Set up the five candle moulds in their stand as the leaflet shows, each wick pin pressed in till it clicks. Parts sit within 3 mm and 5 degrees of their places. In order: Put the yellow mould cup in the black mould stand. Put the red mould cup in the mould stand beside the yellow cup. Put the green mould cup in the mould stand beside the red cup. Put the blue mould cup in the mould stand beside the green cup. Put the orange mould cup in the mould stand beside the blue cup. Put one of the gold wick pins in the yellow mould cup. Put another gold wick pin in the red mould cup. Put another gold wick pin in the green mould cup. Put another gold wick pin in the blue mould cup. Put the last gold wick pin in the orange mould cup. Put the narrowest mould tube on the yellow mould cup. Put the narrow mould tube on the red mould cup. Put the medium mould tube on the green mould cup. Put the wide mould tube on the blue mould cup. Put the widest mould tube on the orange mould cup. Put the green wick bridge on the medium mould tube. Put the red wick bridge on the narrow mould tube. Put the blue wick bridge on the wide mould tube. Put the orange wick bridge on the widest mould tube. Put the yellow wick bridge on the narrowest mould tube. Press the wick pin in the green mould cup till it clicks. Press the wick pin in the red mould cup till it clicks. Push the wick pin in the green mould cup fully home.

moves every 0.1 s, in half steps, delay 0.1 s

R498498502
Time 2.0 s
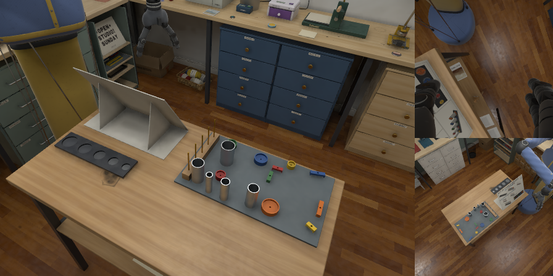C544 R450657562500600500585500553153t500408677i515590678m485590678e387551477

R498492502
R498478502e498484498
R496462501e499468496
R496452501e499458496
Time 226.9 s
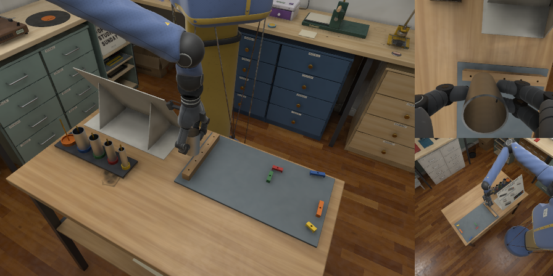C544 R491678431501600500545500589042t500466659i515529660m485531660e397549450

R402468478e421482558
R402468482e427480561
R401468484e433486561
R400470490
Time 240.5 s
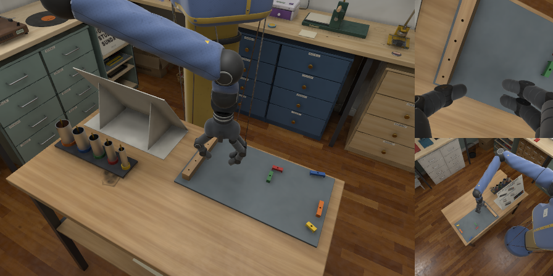C544 R521684420500600501599500484057t500460666i515539667m485539667e420558439

R602514506498520500500e592522474
R602514506500518500500
R602512504500516500500
R602514504498516500500
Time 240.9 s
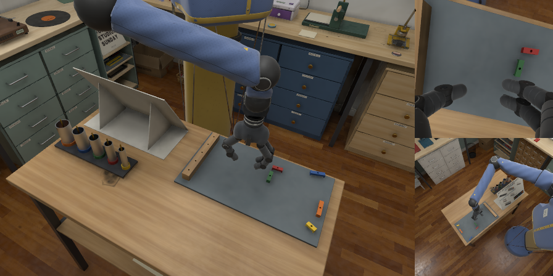C544 R544688420500600501595501469057t500460666i515539667m485539667e442562433

R596522503498514500500e588528492
R582530503498512500500e577528497
R552538503e552530501
R522540505498502498500e524528503
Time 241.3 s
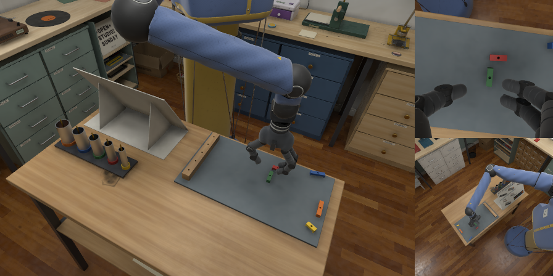C544 R564694421499600501591501459057t500460666i515539667m485539667e462568431

R504522503e504518503
R500504502
hold
hold
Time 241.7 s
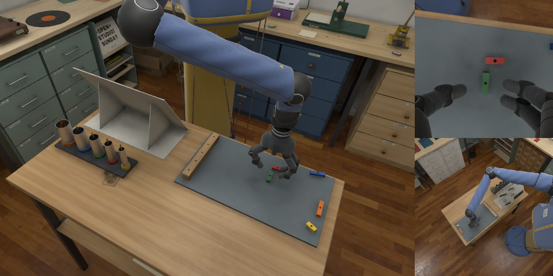C544 R565699421500600500591500459057t500460666i515539667m485539667e465572431

Rt500502497i500495494m500496494
Rt500512493i500488493m500488493
Ri500488494m500488494
R500496502i500490498m500490498
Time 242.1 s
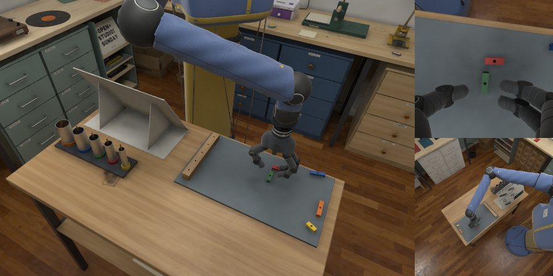C544 R565699421500600500591500459043t500466661i515532661m485532661e465572431

Rm500494499
Rt500502500i500496500
Rt500502500i500498500m500498500
Rt500503500
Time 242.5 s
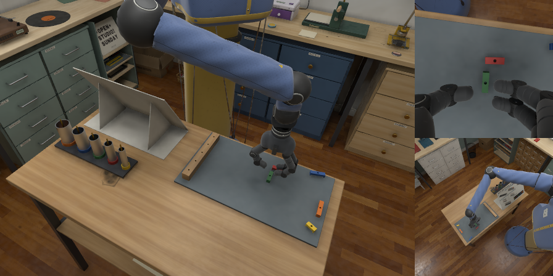C544 R565699421500600500591500459030t500472659i515524660m485525660e465572431

hold
hold
R502500502
R504514503
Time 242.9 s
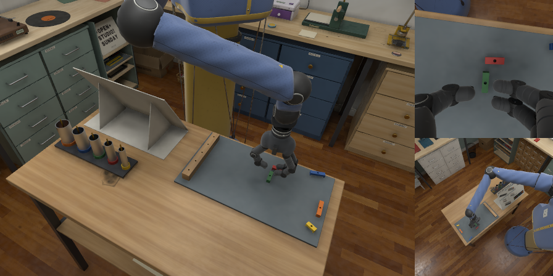C544 R565699421500600500591500459027t500474659i515524660m485524660e465572431

R505530505
R505538505
R504536503
R501528504
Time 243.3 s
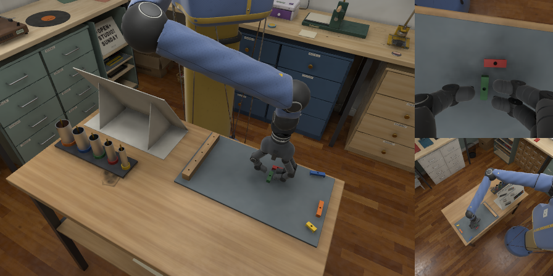C544 R566706421500600500591500459027t500474659i515524660m485524660e467576432

R501520504
R500510502
hold
hold
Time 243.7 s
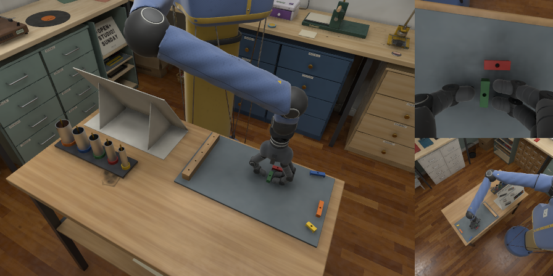C544 R566710421500600500591500459027t500474659i515524660m485524660e468579433

hold
Rt500507500i500495500m500495500
Rt500510500
Rt500504500i500495500m500495500
Rt500502500i500495500m500495500
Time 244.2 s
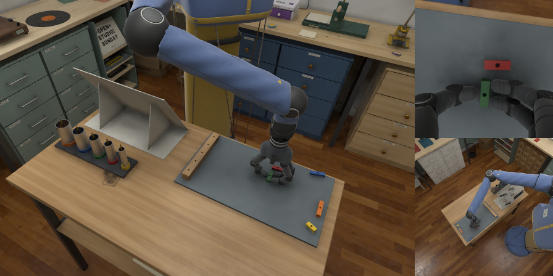C544 R566710421500600500591500459016t500481659i515520660m485520660e467579433

Rt500502500i500495500m500495500
hold
Rt500500499i500499499m500498499
Rt500505496i500495497m500495497
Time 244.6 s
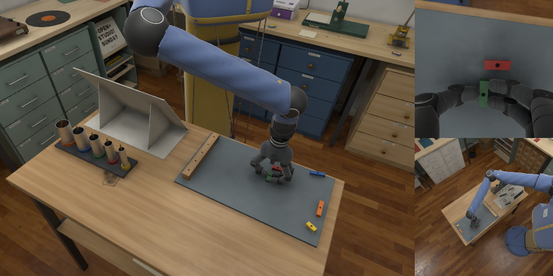C544 R566710421500600500591500459011t500482659i515516660m485516661e467579433

Rt500508494i500493495m500492495
Ri500494497m500494497
R502486502t500508497i500493498m500493498
R501466504t500507497i500494498
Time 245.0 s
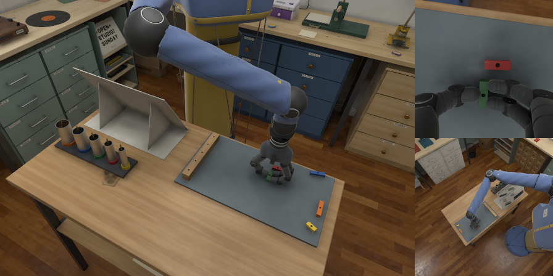C544 R566710421500600500591500459009t500483657i515515659m485515659e467579433

R497444504t500506498e493466493
R491426505t500505498m500494497
R477414505t500504498i500495498m500495497
R457412506t500504498i500496498m500496497
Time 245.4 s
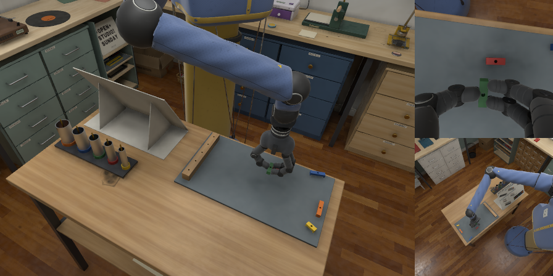C544 R564697421501600500591499459009t500483658i515515660m485514660e464572431

R438418508t500503499i500497499m500497498e442432496
R422432509502502502500e436422499
R412450512e422444507
R403466513m500497499e403466517
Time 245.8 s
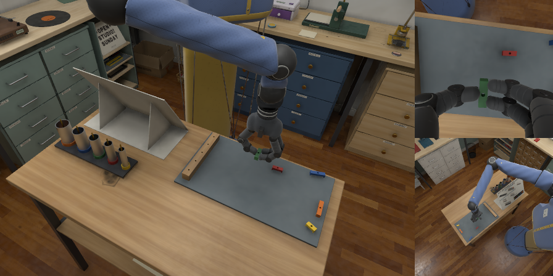C544 R549680422500600499591499458010t500482658i515515660m485515660e450557431

R397476512e402484523
R398480510e403488527
R397484512e401490533
R397486512500502500500e402488537
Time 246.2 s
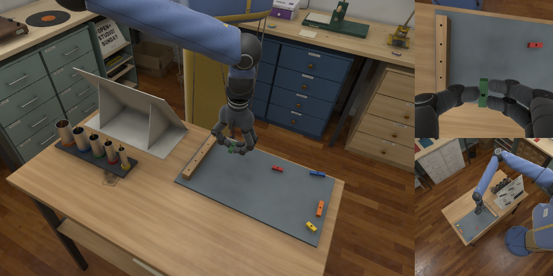C544 R526676424500600500591499458010t500482658i515515660m485515660e429552436

R397486512t500503499
R397484512
R400482510i500498499
R399484512502502502500
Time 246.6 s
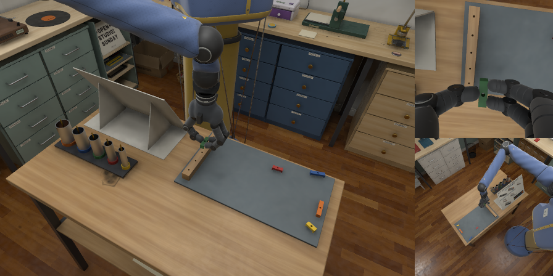C544 R503673427501600499591499458010t500482659i515515660m485515660e406549445

R399484512e416486555
R399484512e415484561
R397484512e414490567
R397484512e417496571
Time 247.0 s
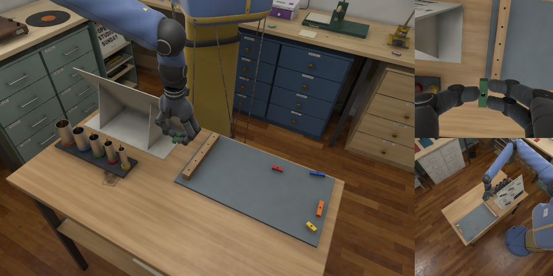C544 R479670429501600500590499457010t500482659i515515660m485515660e386546458

R399484512e421498574
R397484512e424498578
R399486512500502502500e432500579
R397484512e434500582
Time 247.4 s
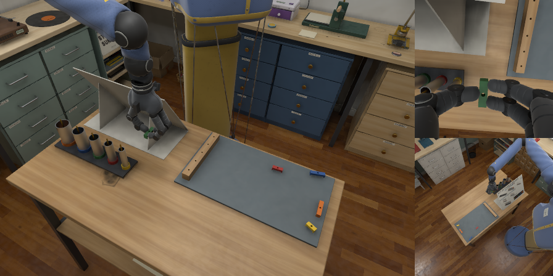C544 R456667431501600500590499457010t500482659i515515660m485515660e368545475

R397484512e438504582
R399484512e440502583
R399484512500502500500
R399486512
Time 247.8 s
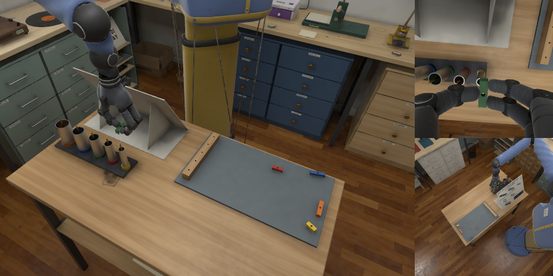C544 R433664433501600500590499456010t500482659i515515660m485515660e353545494

R397494512
R398500510
R406516511
R420538511
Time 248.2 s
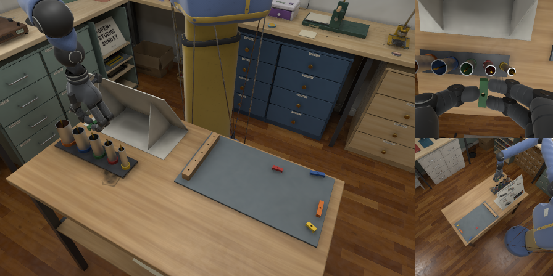C544 R410664435501600500589499455010t500482659i515515660m485515660e343547512

R445548506
R471548504
R492534503
R500512502
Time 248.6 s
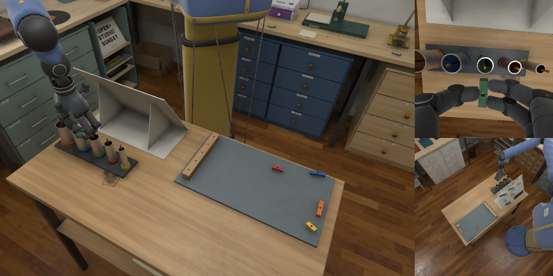C544 R399675436501600501589500455010t500482659i515515660m485515660e341548518

R501498504
hold
hold
hold
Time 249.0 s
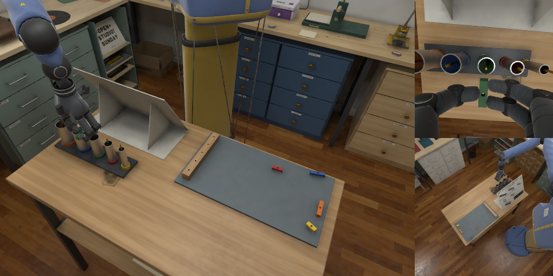C544 R399675436500600500589500455010t500482659i515515660m485515660e341548518

R512504516
R522508531
R523510536
R520508533
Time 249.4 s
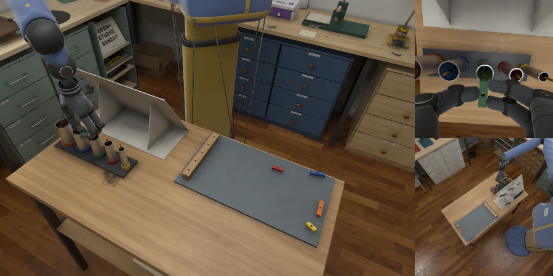C544 R402677440500600500589500455010t500482659i515515660m485515660e341549519

R513508522
R509508511
R503508505
R502506502
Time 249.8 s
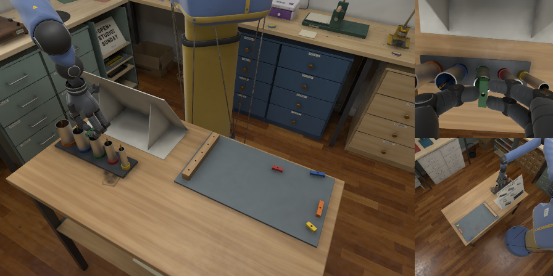C544 R404680444500600500589500455010t500482659i515515660m485515660e341549520

R502506502
R501506504
hold
Rt500503499i500496498
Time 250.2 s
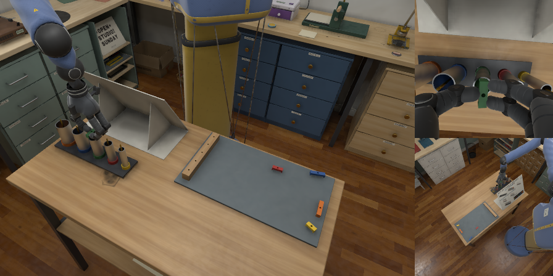C544 R404681444500600500589500455010t500483658i515515660m485515660e341549519

hold
hold
R502488502m500496498
R502476502t500504498i500496498
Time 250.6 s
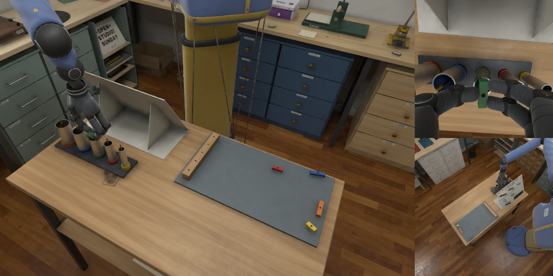C544 R404681444500600500589500455010t500483658i515515659m485515660e341549519

R501480504t500505498i500495498
R502490502
hold
R502496502t500504498
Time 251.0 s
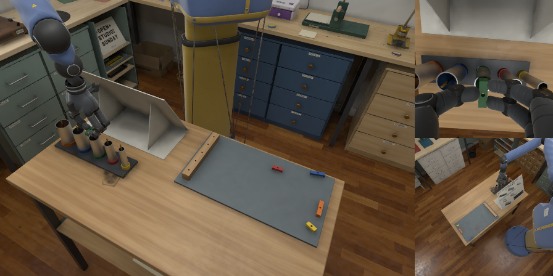C544 R404678444501600500589499455010t500482658i515514659m485515660e340549520

Ri500496499
R502498502498500498500i500497499
R504500503499502496500t500504499
R501500504499502496500m500497499
R501502504498500498500t500503499
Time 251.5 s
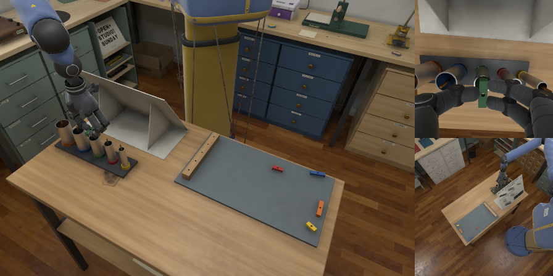C544 R404679444502600499589498455010t500482658i515515660m485515660e340549521

R502504502498500498500
R502506502
R502508502
R502508502i500497499
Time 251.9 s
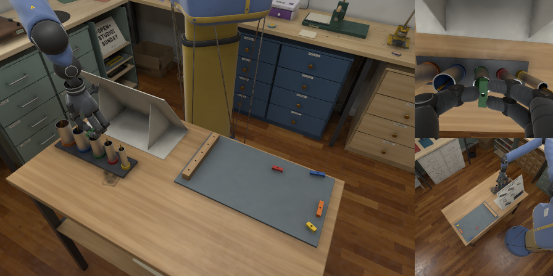C544 R404680444504600499589496455010t500482659i515515660m485515660e340549522

hold
hold
R501488504i500496498
R501476504t500504499m500496498
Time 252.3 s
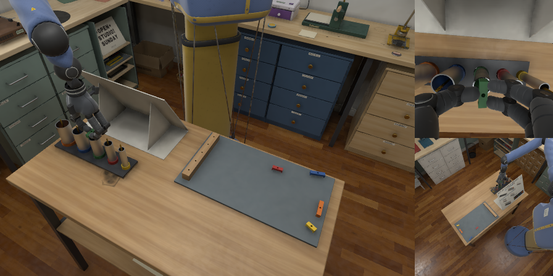C544 R404681444504600498589496454010t500482658i515515660m485515660e340549522

R502480502
Rt500504498
Ri500497499m500497499
Rt500503499
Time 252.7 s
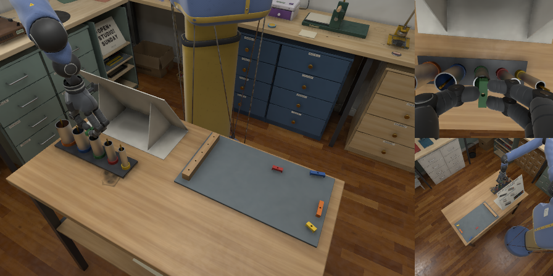C544 R404678444504600498589496455010t500482659i515514660m485515660e339549523

hold
R499502504
R499506504
R502508502i500498499m500498499
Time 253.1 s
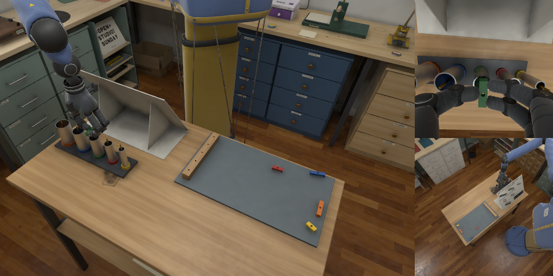C544 R404679444504600499589496455010t500482659i515515660m485515660e339549523

R502508502t500503498
R502506502
R502506502
Ri500497499m500497499
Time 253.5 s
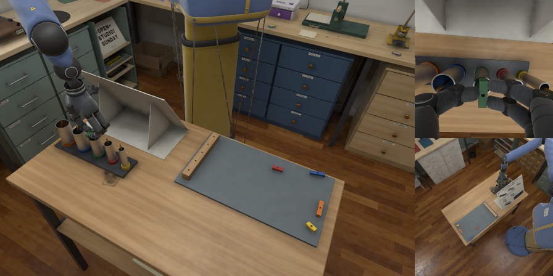C544 R404681444504600499589496454010t500482658i515515660m485515660e340549522

Rt500503499i500496498m500496498
Rt500504499i500495498m500495498
hold
R502498502t500505499
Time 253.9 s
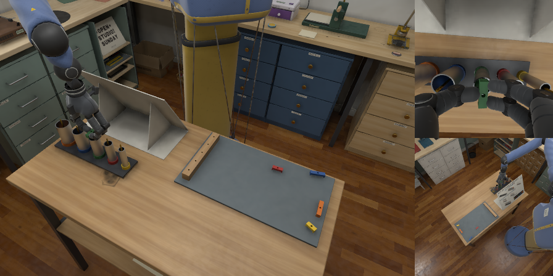C544 R404681444504600498589496454010t500483658i515515660m485515660e340549522

R501486504
R501476504
R502480502t500504498m500496498
Ri500496498
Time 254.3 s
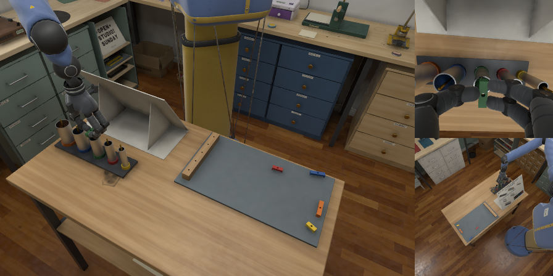C544 R404679444504600498589496455010t500483659i515514660m485515660e339549523

R504496503t500503498i500497498m500497498
Rm500497499
R502498502t500503499i500497499
R502502502
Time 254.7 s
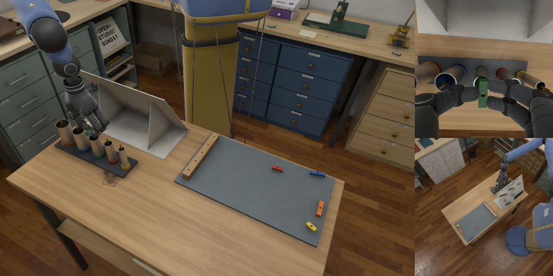C544 R404678444504600498589496455010t500482659i515514659m485515660e339549523

R502506502500498500500
R502508502
R502508502
R501506504
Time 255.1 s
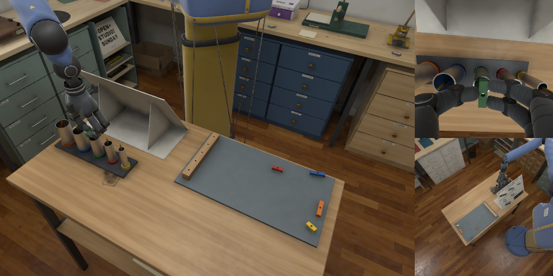C544 R404680444504600499589496455010t500482659i515514660m485515660e340549522

R501506504i500498499m500498499
Rt500502499
R502502502t500503499i500497499
Rm500497499
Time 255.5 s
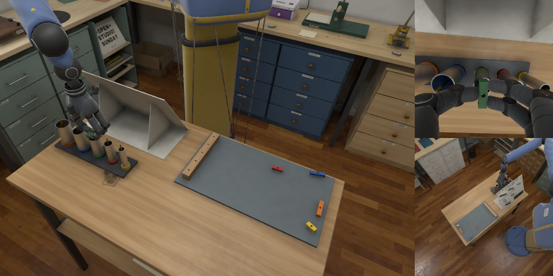C544 R404681444504600499589496455010t500482658i515515660m485515660e340549522

Rt500504498i500496498m500496498
R502498502
R501488504t500504499
R503476505
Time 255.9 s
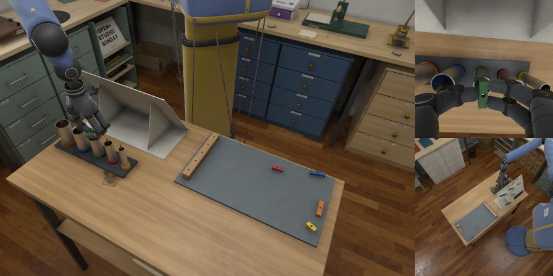C544 R404681444504600499589496455010t500483658i515515660m485515660e340549522

R504480503i500496498
R502490502
hold
Rt500504498
